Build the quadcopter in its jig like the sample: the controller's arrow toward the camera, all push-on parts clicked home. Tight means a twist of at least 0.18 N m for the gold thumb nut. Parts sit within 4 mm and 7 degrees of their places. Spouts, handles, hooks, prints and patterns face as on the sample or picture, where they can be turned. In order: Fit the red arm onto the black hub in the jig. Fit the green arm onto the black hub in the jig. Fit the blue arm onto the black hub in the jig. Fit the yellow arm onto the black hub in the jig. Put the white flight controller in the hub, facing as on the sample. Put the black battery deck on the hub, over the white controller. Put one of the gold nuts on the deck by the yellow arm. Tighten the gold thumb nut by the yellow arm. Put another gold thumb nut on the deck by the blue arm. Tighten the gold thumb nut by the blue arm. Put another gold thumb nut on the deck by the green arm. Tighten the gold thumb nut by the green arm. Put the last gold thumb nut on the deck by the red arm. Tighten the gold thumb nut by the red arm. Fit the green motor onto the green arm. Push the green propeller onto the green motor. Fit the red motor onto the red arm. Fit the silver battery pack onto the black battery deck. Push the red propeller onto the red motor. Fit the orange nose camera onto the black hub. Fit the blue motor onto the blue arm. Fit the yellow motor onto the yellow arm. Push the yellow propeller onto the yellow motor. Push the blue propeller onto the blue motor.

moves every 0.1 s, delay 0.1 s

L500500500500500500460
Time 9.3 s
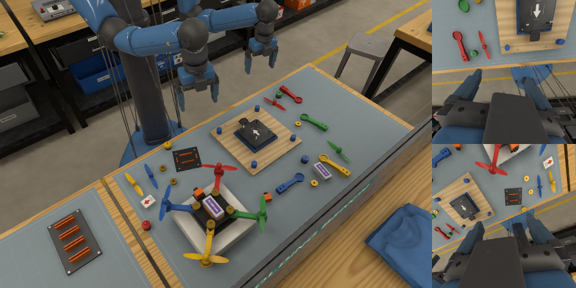C552 R489655414500600500407500463094e425621455 L545678488500600500407500463094e478643525

R495502498 L503504502500499500460
R488504494 L508510506500498500460
R477508488500501500500 L516519512500496500500
R464513482 L525529518500494500500
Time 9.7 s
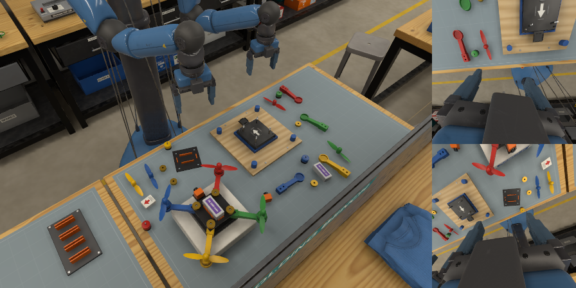C552 R484657411500600500407500464094e421623455 L549683491500600500408500460081e479643525

R457517479500501500500 L532532522500492500460
R455517479500501500500 L536530525500491499469
R454516480500501500500 L539523527500490499500
R454516481500502500500 L541515529500490499500
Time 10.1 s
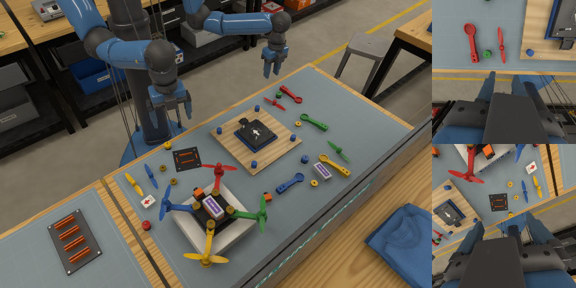C552 R464664401501600500406501465094e409630454 L564696502499600500415499448036e488642523

R453515484 L541515528500490499500
R452515486500501501500 L537520525501491500500
R451514488500501501500 L528528519501493500500
R450513490499502501500 L517536512500495499500
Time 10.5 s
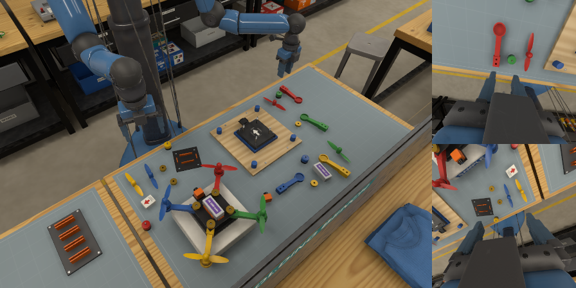C552 R443671394501600500406501467094e397635456 L580706513499600500422499437036e502639524

R449512494 L508535506
R448511497500502500500 L503527502
R448510502 L501516501
R449508507500501501500 L500506500
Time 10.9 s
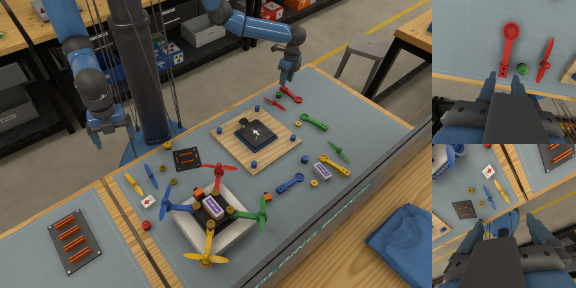C552 R420676393501600500405501470094e386639462 L582718515500600500423500436036e506638524

R450505513500502501500
R451502518
R452501522500501500500
R453500524500502501500
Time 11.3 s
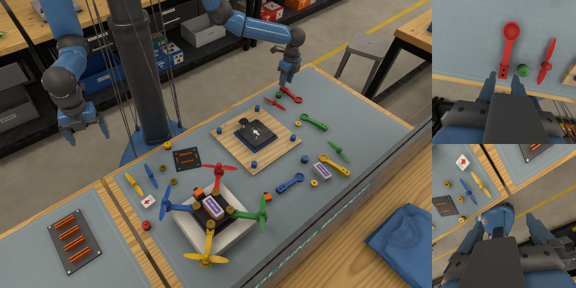C552 R398678399501600500404501472094e378642474 L582718515500600500423500436036e506638524

R453500524500502501500
R454500524
R454500525500501501500
R453500525500502501500
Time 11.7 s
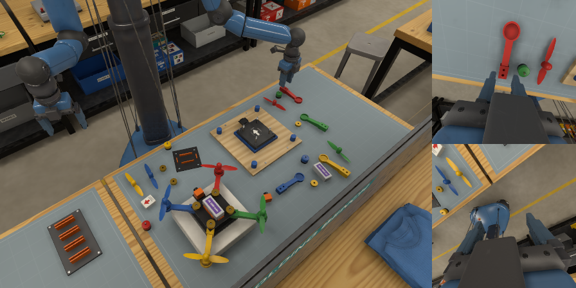C552 R377678410501600500404501474094e375643486 L582718515500600500423500436036e506638524

R453500524
R453500524501502501500
R453500525
R454500525500502501500
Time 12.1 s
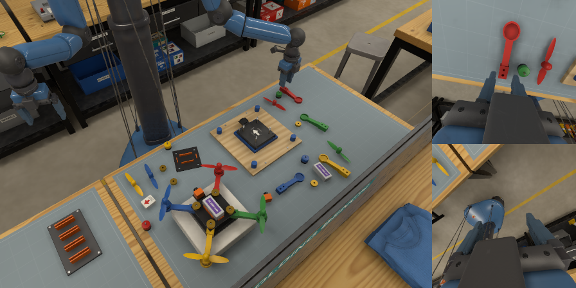C552 R356678421501600500403501476094e376643494 L582718515500600500423500436036e506638524

R453500524
R453500525
R454501524501502501500
R455503523
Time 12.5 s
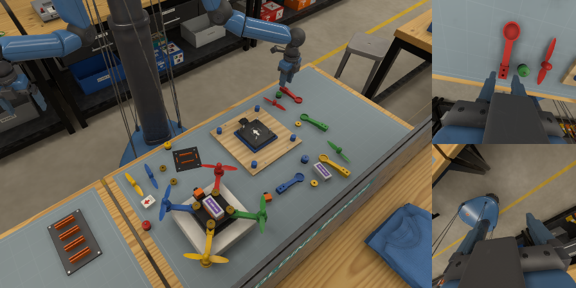C552 R335678432501600500402500479094e379643494 L582718515500600500423500436036e506638524

R463505519
R475508512500501501500
R487507506
R495503502
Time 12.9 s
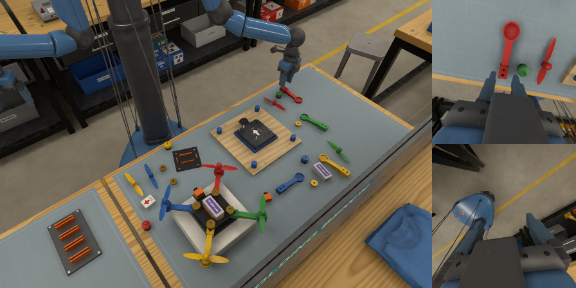C552 R324681437500600500402500480094e379643491 L582718515500600500423500436036e506638524

hold
hold
L500500500
L500505500
